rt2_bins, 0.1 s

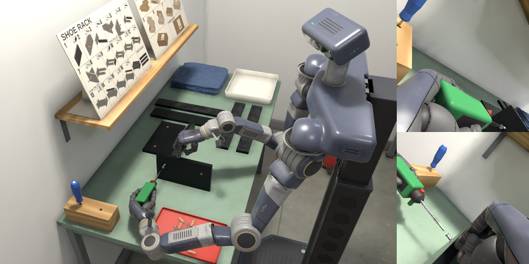R 527 27 144, 35 17 -92, 84 38 39, 0, tips 21 44 80, 17 51 125, 6 44 75, -10 40 66, -22 39 60. L 586 220 101, 2 -100 -10, -100 -2 -2, 34, tips 21 -23 124, 20 -73 125, 3 -71 125, -13 -67 122, -28 -69 109. Base. Camera 130 1003 1093, 24 -75 -62, -95 -31 0

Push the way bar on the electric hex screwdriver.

0 128 128 128 128 128 128 255 128 128 128 128 128 128 128 128 128 128 128 128 128 128 128 128 128 128 128 128 128 203 127 128 128 128 128 128 128 128 128 128 128 128 128 128 128 128 128 128
